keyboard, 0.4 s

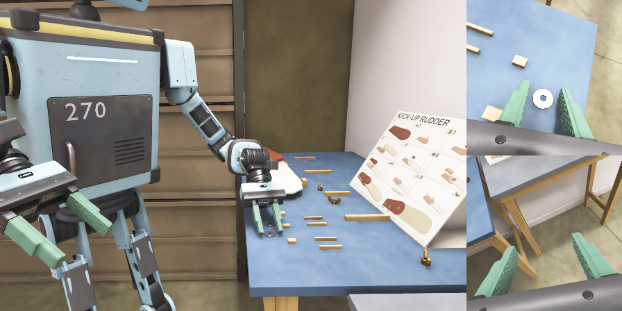R -200 183 333, 78 57 -24, -29 -1 -96, 70. L 83 333 637, 12 64 -76, -99 0 -15, 37. Base. Camera 348, 0 23 97, 100 2 0

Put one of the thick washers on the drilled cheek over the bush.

L> f1 x37
